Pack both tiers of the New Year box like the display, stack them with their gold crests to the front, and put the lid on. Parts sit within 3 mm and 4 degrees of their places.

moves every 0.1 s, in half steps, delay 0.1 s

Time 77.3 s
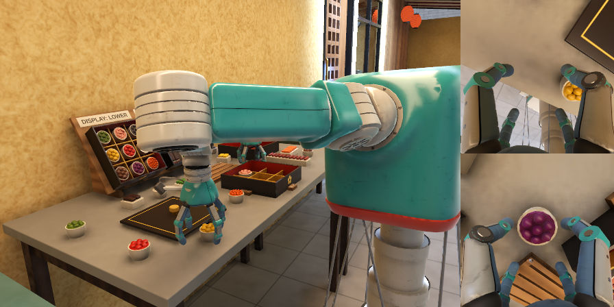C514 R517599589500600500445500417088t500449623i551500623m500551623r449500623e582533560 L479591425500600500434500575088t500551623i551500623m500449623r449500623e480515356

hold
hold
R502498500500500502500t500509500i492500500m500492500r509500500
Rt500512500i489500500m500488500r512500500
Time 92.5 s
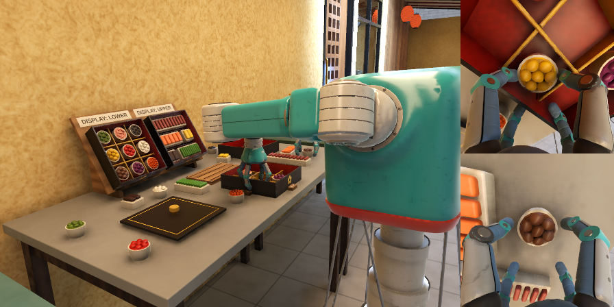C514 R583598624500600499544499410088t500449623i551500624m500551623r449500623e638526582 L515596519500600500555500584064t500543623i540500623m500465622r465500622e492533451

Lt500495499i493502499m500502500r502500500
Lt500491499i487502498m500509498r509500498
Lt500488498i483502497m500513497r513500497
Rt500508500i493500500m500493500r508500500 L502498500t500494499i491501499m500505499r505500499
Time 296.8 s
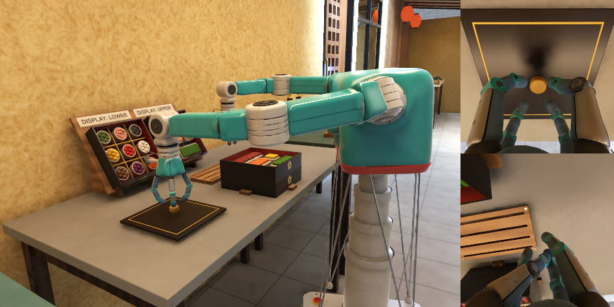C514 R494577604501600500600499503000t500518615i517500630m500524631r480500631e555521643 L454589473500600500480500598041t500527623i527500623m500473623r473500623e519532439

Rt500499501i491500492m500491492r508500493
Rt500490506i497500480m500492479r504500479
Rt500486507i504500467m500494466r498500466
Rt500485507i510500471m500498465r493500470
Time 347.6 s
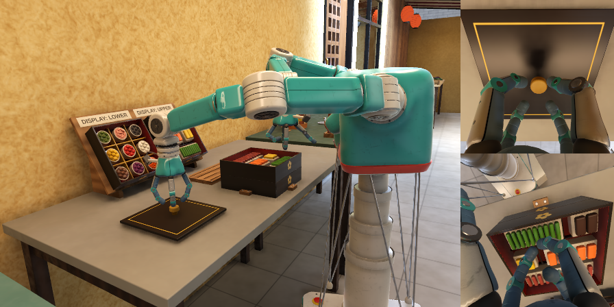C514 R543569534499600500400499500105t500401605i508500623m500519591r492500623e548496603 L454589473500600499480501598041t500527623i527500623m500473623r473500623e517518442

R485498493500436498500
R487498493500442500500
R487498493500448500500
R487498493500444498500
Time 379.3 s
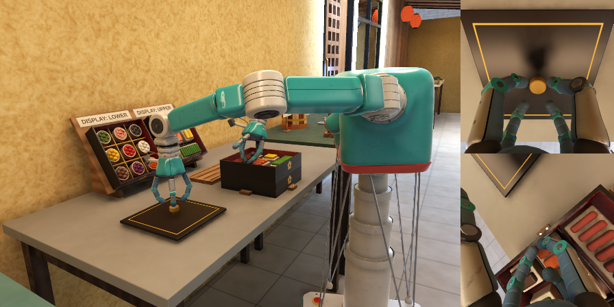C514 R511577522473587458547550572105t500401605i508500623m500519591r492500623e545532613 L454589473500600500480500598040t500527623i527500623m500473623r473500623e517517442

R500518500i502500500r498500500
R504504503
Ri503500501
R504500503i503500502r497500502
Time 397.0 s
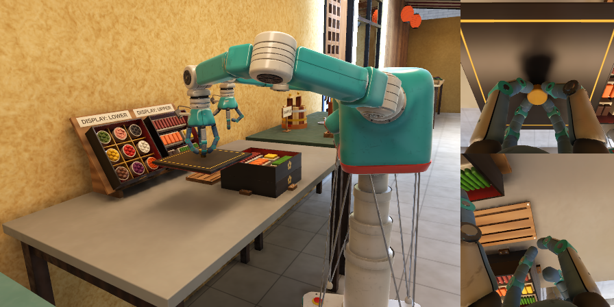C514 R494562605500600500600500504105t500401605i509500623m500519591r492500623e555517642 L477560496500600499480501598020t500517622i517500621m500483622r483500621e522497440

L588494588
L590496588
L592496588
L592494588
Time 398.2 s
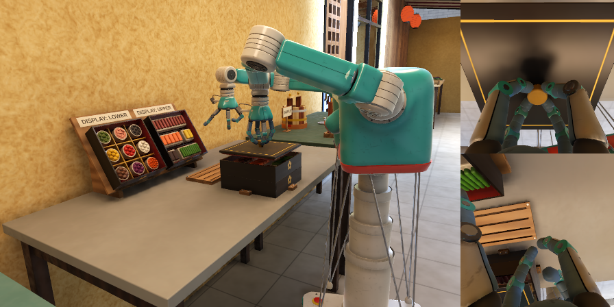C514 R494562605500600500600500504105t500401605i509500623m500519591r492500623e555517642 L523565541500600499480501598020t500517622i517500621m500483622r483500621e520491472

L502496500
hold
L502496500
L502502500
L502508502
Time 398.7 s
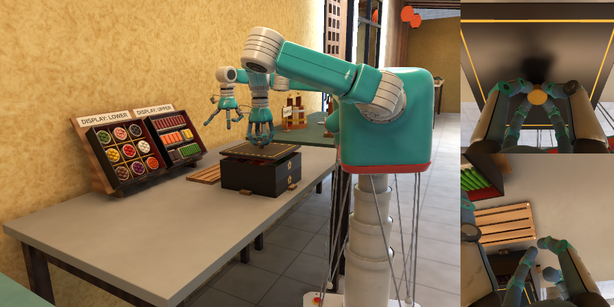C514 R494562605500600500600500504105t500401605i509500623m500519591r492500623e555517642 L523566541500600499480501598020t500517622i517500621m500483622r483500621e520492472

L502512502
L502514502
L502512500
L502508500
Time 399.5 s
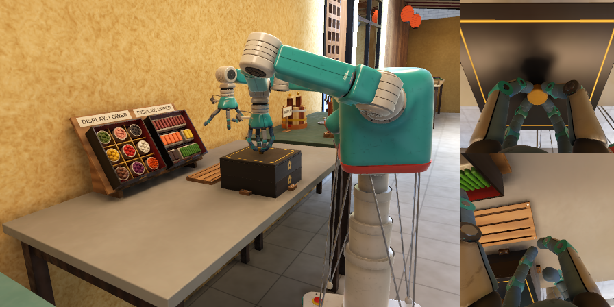C514 R494562605500600500600500504105t500401605i509500623m500519591r492500623e555517642 L523571542500600499480501598020t500517622i517500621m500483622r483500621e519494474

L502498498t500491496i488500494m500514493r513500494
Lt500499500i499500500m500501500r501500500
L502496498500500498500t500501500i501500500m500499500r499500500
Lt500502500i502500500m500497500r497500500
Lt500503499i503500499m500497499r497500499
L502498500t500509500i509500500m500491500r492500500
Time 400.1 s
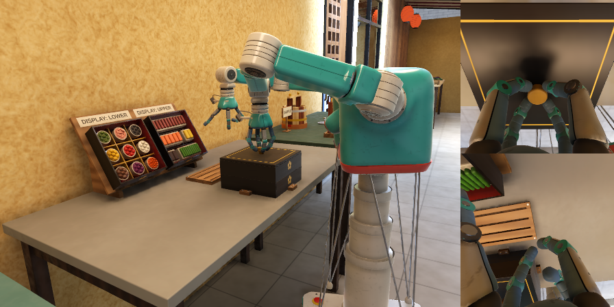C514 R494562605500600500600500504105t500401605i509500623m500519591r492500623e555517642 L523571542501600500480500598026t500519622i519500622m500480622r480500622e519495473

Lt500516501i516500501m500484501r485500501
Lr486500501
Li510500501r490500501
Lt500504500i505500501m500495500
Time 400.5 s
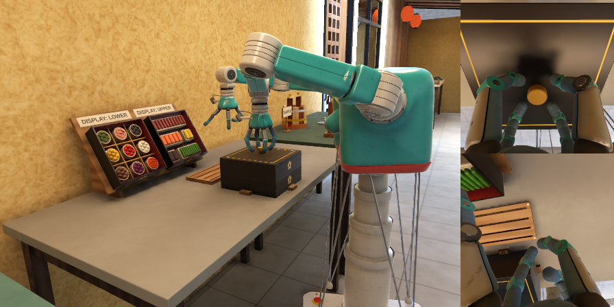C514 R494562605500600500600500504105t500401605i509500623m500519591r492500623e555517642 L523571542501600500480501598054t500534623i533500622m500467623r467500623e518495473

Lr497500500
Li502500500r498500500
L500492498i501500500
L500482498
L502472500
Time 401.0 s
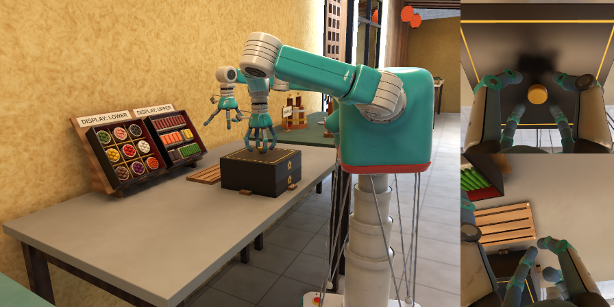C514 R494562605500600500600500504105t500401605i509500623m500519591r492500623e555517642 L523570542501600500480501598059t500537623i536500623m500464623r463500623e519494473

L502468500
L500460498
L501448496
L503440486
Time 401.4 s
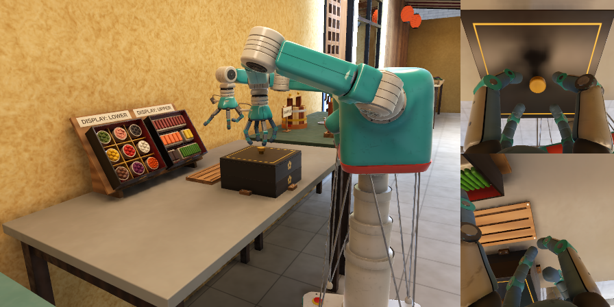C514 R494562605500600500600500504105t500401605i509500623m500519591r492500623e555517642 L523563541501600500480501598060t500537623i536500623m500464623r463500623e520491472

L504436472
L503448464
L503470464
L504488462
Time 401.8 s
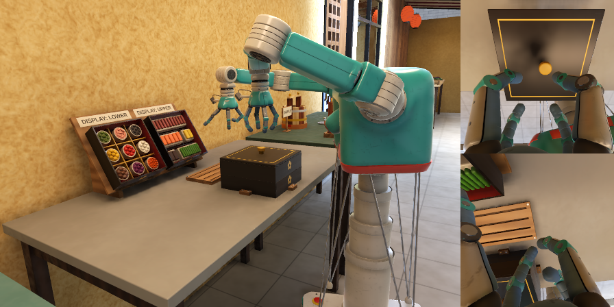C514 R494562605500600500600500504105t500401605i509500623m500519591r492500623e555517642 L523551535501600500480500598060t500537623i536500623m500464623r463500623e522486465

L503496456
L504498440e512494441
L504498419
L505498415
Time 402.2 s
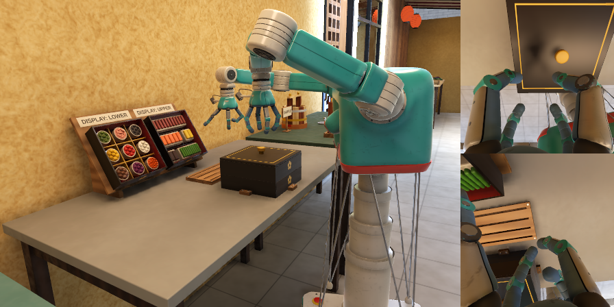C514 R494562605500600500600500504105t500401605i509500623m500519591r492500623e555517642 L523551524501600500480500598060t500537623i536500623m500464623r463500623e524484455

L505500427
L504506450
L503514474
L502512490
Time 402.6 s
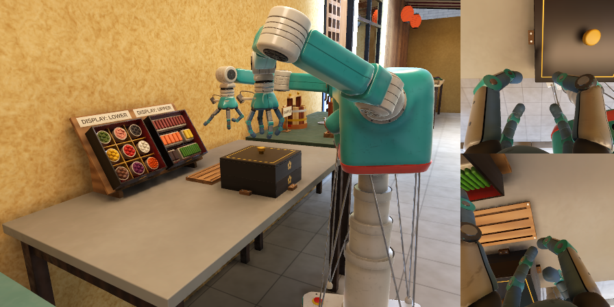C514 R494562605500600500600500504105t500401605i509500623m500519591r492500623e555517642 L524552510501600500480500598060t500537623i536500623m500464623r463500623e528486439

hold
hold
L502498498
hold
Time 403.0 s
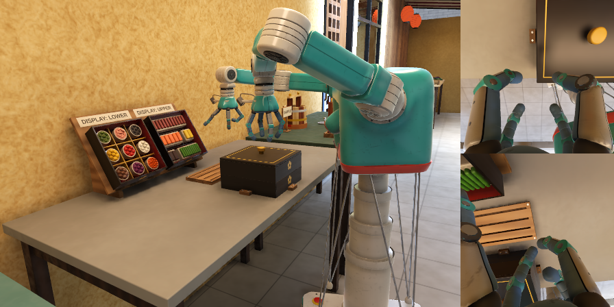C514 R494562605500600500600500504105t500401605i509500623m500519591r492500623e555517642 L524553509501600500480501598060t500537623i536500623m500464623r463500623e528487438

L502498500
hold
hold
hold
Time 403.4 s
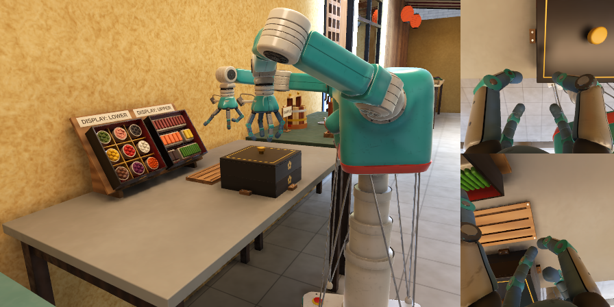C514 R494562605500600500600500504105t500401605i509500623m500519591r492500623e555517642 L524554509501600500480501598060t500537623i536500623m500464623r463500623e528487438

hold
hold
hold
hold
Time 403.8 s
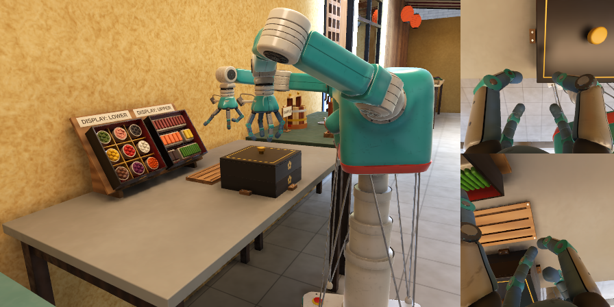C514 R494562605500600500600500504105t500401605i509500623m500519591r492500623e555517642 L524554509501600500480501598060t500537623i536500623m500464623r463500623e528487438

done
